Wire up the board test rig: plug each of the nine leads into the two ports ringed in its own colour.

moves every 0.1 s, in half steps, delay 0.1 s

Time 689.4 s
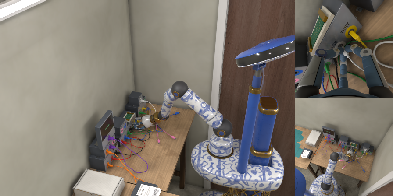C533 R468831681423555532556583492007t500491643i513504646m489505645e539727625

R498512501497500490500
R498512501498500492500
R500512500t500502500i489497495m509497496
R502510499501500502500t500499501i493499497m506499498
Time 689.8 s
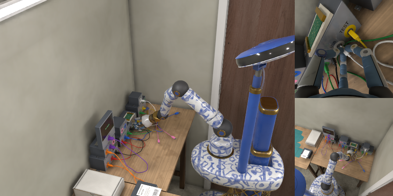C533 R468832681425558532559580491007t500491643i513504646m489504645e539726625

R506508498502500508500
R506504498504500513500
R504496499505500517500
R502492499505500517500t500502499i491498496m508498496
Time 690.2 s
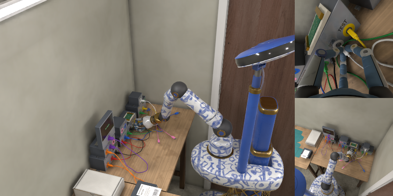C533 R469832680421552533553584493008t500490644i513504646m489504646e538728625

R502496499504500513500t500503499i490498496m509497496
R500498500502500508500t500504499i489497495m511497495
Rt500503498i488496494m512496494
Rt500504498i486496493m513496493
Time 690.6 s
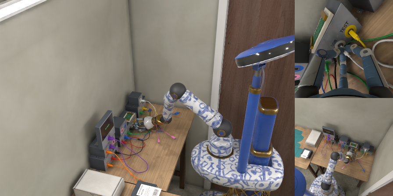C533 R469831680417545534546588495006t500493644i513504646m489503645e536730626

hold
R500494500499500498500t500501500i488497495m511497495
R503488501497500497500i490498496m509498496
R503484503494502495500t500499501i491499497m508498497
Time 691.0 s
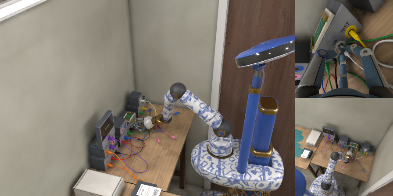C533 R469830680418546534547588495005t500493643i513503646m489503645e536730625

R504482507492502494500m508499497
R506480513491502492500t500499501i492499497m507499497
R508480518491502492500
R509482522491502492500m507499497
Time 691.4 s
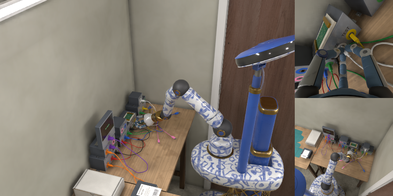C533 R471827682420551532551586490006t500492644i513504646m489503646e540726626

R508484525491502490500
R508488525491502490500
R508494527491504490500t500499500
R506498525491504492500i493500497
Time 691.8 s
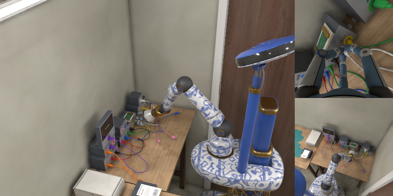C533 R473825687424558530556581483007t500492644i513504646m489503646e546722629

R505500522492502494500
R503502516494502494500
R502502512494502494500
R500506506
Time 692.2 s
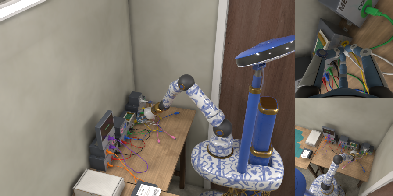C533 R474825691428563528559577478007t500491644i513504646m489503646e549721633

R499512503
R498514501501500502500
R500510500502500506500
R502510499504500511500m507499498
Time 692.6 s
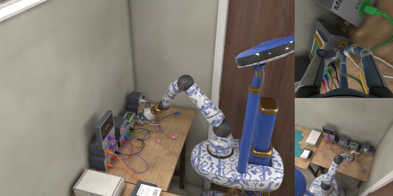C533 R473827692428564528559577477007t500491644i513504646m489503646e548723634

R501508497507500517500
R500508500508500518500
R502508499508500518500m506501498
R503508501505500515500
